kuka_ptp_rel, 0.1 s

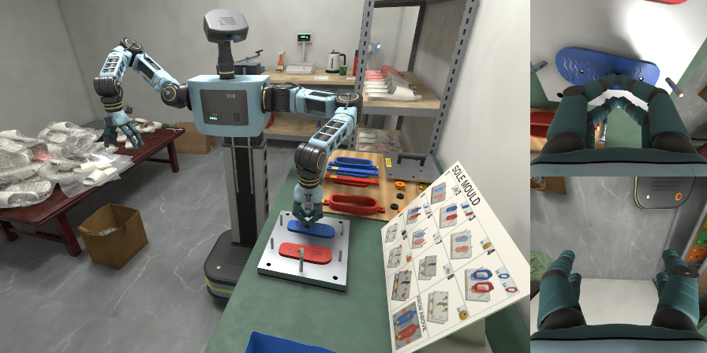R joints 24 132 -21 135 -56 71 112, 301 -362 197, 0 0 -100, 0 100 0, 112, tips 19 -66 131, 19 66 131, -19 66 131, -19 -66 131. L joints 93 68 -104 93 -87 84 -61, 461 377 59, -9 -1 -100, 8 -100 0, 0, tips 18 4 128, 19 -8 129, -19 -6 129, -19 5 129. Torso joints 684. Base. Camera 1185 431 603, -85 -22 -48, -23 97 -3

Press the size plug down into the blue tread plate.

R: PTP_REL {A1 -0.10, A2 -0.02, A3 0.13, A4 -0.02, A5 0.01, A6 0.02, A7 0.07}
L: PTP_REL {A1 -0.11, A2 -0.05, A3 -0.02, A4 -0.12, A5 0.00, A6 -0.11, A7 -0.07}
L: SET_index({index_x 0.0, index_y 1.6, index_z -0.1})
L: SET_ring({ring_x 0.0, ring_y 0.0, ring_z -0.9})
